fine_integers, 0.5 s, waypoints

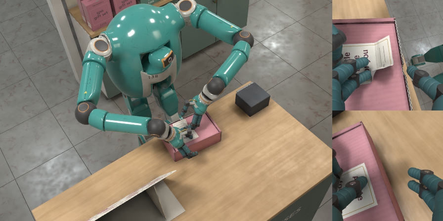R 549 -97 85, 15 56 -81, 90 -42 -13, 65, tips 0 -42 146, 12 40 147, -12 41 147. L 433 -49 99, -22 -52 -83, -96 27 9, 59, tips 0 40 145, 12 -38 147, -12 -34 145. Base. Camera 1335 -584 1459, -57 28 -77, 52 85 -8
54936,-9705,8504,-22619,-13661,-6098,6525,0,-4164,14558,1152,4048,14691,-1151,4094,14655,43326,-4866,9851,15906,-20484,3864,5878,0,3997,14539,1152,-3818,14659,-1151,-3364,14539,0,0,0

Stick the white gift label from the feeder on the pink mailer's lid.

55018,-9862,7856,-22721,-13774,-6099,6232,0,-3828,14600,1152,4084,14693,-1151,4130,14657,43659,-4860,9689,15906,-20494,3912,6960,0,4005,14531,1151,-3870,14661,-1152,-5481,14577,-9,-2,-1
